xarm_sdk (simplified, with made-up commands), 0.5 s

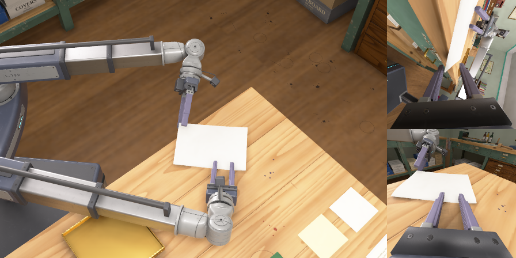R 811 -61 13, 0 94 -35, 100 0 0, 36. L 678 74 13, -7 -93 -35, 32 -35 88, 40. Camera 793 -698 1177, -6 54 -84, 100 10 -1
right.set_servo_cartesian([810.8, -61.5, 13.1, 179.9, -69.4, 89.9])
right.set_gripper_position(382)
left.set_servo_cartesian([677.6, 73.7, 13.1, 111.8, 19.0, 3.2])
left.set_gripper_position(423)

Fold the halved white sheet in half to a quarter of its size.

right.set_servo_cartesian([810.9, -61.8, 11.1, 179.8, -68.9, 90.0])
left.set_servo_cartesian([677.7, 73.6, 13.1, 111.9, 18.9, 3.2])
left.set_gripper_position(0)
